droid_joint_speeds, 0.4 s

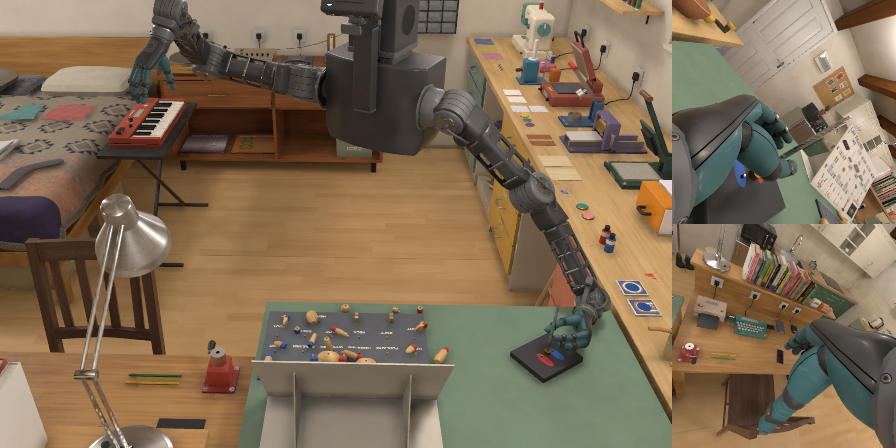R joints 107 79 -67 103 -93 95 -157, 478 -435 609, 0 0 -100, 100 0 0, 96, tips 15 -12 123, 21 106 124, 4 106 125, -13 107 122. L joints -23 46 6 33 7 77 134, 266 665 88, 73 -68 1, -68 -73 1, 25, tips 15 -27 125, 24 -67 126, 7 -66 125, -10 -40 64. Torso joints 758. Base. Camera 1622 820 1186, -73 -44 -52, -52 86 0

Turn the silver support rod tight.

[0.00, 0.00, 0.00, 0.00, 0.00, 0.00, 0.00, 0.00, 0.000, 0.000, 0.000, 0.000, 0.000, 0.000, 0.000, 0.000, 0.000, 0.000, 0.000, 0.000, -0.07, 0.03, 0.04, 0.04, 0.03, 0.00, 0.02, 0.74, 0.000, 0.000, 0.000, 0.000, 0.000, 0.000, 0.000, 0.000, 0.000, 0.000, 0.000, 0.004, 0.000, 0.000, 0.000, 0.000]
